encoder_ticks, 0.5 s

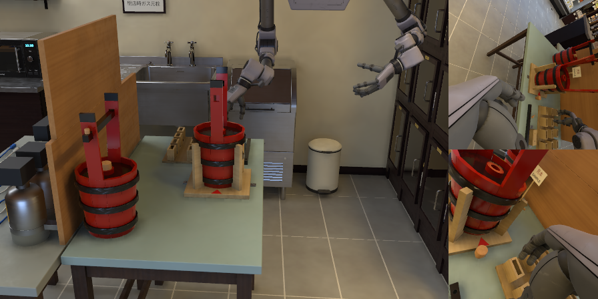R joints -24 -2 105 -34 -60 62, 307 -338 179, 0 0 -100, 63 -78 0, 60, tips 15 9 124, 24 84 125, 5 85 125, -11 40 66, -27 38 60. L joints -28 40 128 90 -60 55, 278 163 362, -29 -95 -8, -72 16 67, 96, tips 15 12 123, 26 -105 124, 5 -106 125, -16 -106 122, -40 -102 103. Torso joints 784. Base. Camera 2235 -170 795, -93 -10 -37, -11 99 0
1772,2028,3244,1661,1366,2755,60,15,9,124,24,84,125,5,85,125,-11,40,66,-27,38,60,1730,2502,3504,3068,1366,2675,96,15,12,123,26,-105,124,5,-106,125,-16,-106,122,-40,-102,103,784,0,0,2048

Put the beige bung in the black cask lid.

2005,2036,2859,1575,1385,3018,60,15,9,124,24,84,125,5,85,125,-11,40,66,-27,38,59,1730,2503,3503,3069,1365,2674,96,15,12,123,26,-105,124,5,-106,125,-16,-106,122,-40,-102,103,784,0,0,2048
